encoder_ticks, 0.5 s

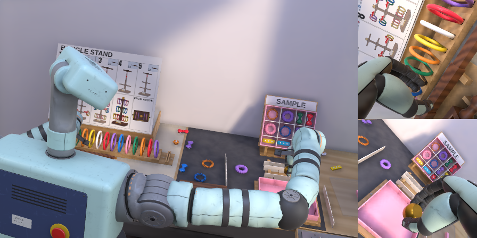R joints 24 94 -9 83 118 -66 7, 527 -544 934, -1 -1 -100, 99 14 -1, 21, tips 13 23 104, 17 56 105, 4 56 105. L joints 42 37 -29 110 48 -123 82, 552 247 796, 0 35 -94, -99 -13 -5, 25, tips 13 -20 104, 18 -58 106, 4 -59 105. Torso joints 172. Base. Camera -666 -448 1801, 82 19 -53, 28 -96 9
2323,3120,1948,2991,3387,1301,2130,21,13,23,104,17,56,105,4,56,105,2524,2467,1724,3298,2595,647,2977,25,13,-20,104,18,-58,106,4,-59,105,172,0,0,2048

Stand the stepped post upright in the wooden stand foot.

2518,3030,1838,3017,3284,1231,2244,6,14,38,100,17,46,103,3,52,103,2496,2559,1760,3285,2612,734,2935,26,13,-20,105,18,-59,106,4,-58,105,171,-20,-31,2019
